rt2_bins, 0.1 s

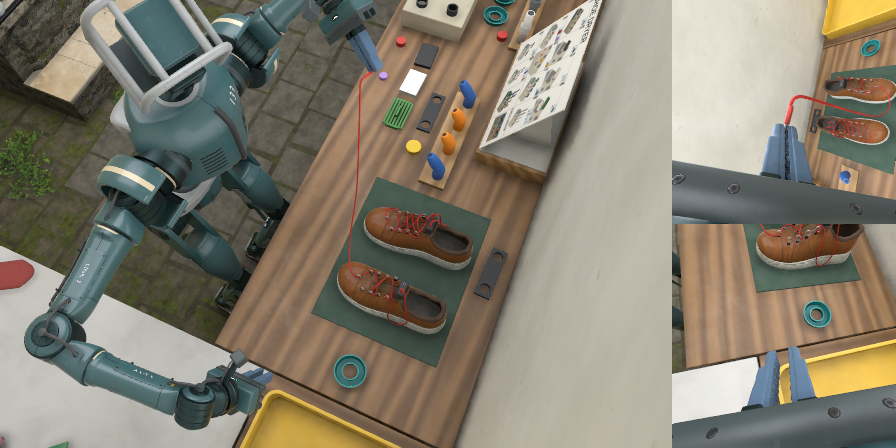R 425 -418 202, 23 55 -81, 96 -1 26, 12. L 423 127 583, 74 -38 -56, -60 0 -80, 2. Base. Camera 676 -530 1392, -20 38 -90, 90 43 -2

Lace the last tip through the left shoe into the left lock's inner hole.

0 127 125 128 128 128 128 227 130 109 132 125 131 124 255 128 128 128
